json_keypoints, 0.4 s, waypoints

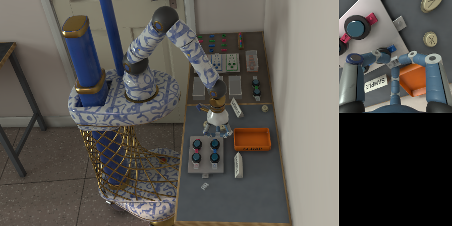R 410 -202 812, -1 1 -100, 87 49 -1, 19, tips 0 -20 132, 14 8 132, -15 9 133. Base. Camera 451 -1405 2035, -14 73 -67, 99 10 -11
{"arm": {"points": [411.5, -203.4, 932.4, 392.8, -211.8, 812.5, 427.3, -192.7, 812.3], "thumb": [0.0, -19.7, 132.4], "index": [13.8, 7.9, 132.3], "middle": [-15.1, 8.7, 132.8]}, "base": [0.0, 0.0, 0.000]}

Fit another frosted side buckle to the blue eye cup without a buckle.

{"arm": {"points": [411.6, -207.7, 930.4, 400.6, -213.1, 810.4, 421.5, -201.1, 810.4], "thumb": [0.0, -15.4, 130.5], "index": [12.3, 7.1, 131.7], "middle": [-11.0, 3.0, 129.7]}, "base": [-0.1, 0.1, 0.000]}
